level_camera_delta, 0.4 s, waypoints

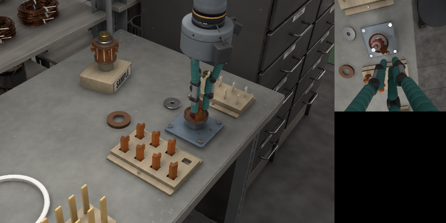R 93 571 749, 0 100 0, 100 0 -8, 16. Camera 689, 3 62 78, 100 -4 0

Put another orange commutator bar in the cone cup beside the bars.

R488500490500594500500
